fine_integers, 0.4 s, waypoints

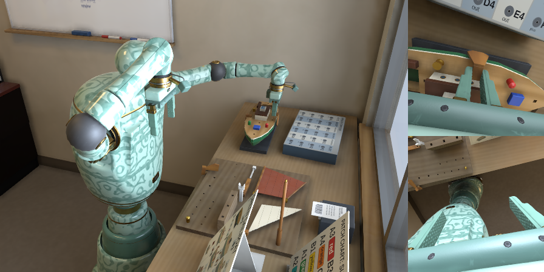R 303 -199 1278, 0 0 -100, 0 -100 0, 110. L 528 566 982, -1 -1 -100, 1 -100 1, 15. Base. Camera 745 -1089 1800, -29 82 -50, 94 33 -1
30321,-19910,127850,31403,3,-12,11000,52786,56622,98248,31356,81,-113,1479,0,0,0

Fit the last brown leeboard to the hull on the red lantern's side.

30324,-19934,127844,31403,3,-12,11000,52300,56620,97651,31432,76,-197,0,-3,17,3
